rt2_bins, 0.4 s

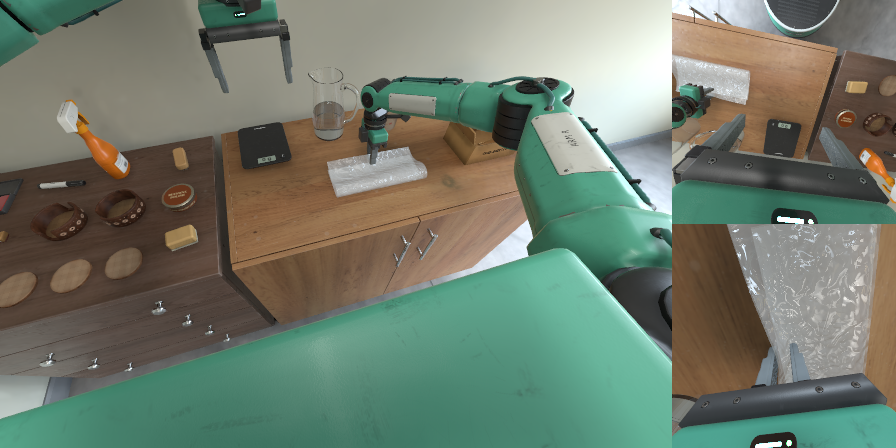R 711 -321 828, -11 0 -99, -99 3 11, 18. L 634 -17 1171, 0 0 -100, 0 100 0, 110. Camera 124 -21 1424, 52 -15 -84, -28 -96 0

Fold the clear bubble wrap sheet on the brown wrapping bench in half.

0 127 128 138 128 128 128 180 128 128 128 128 128 128 0
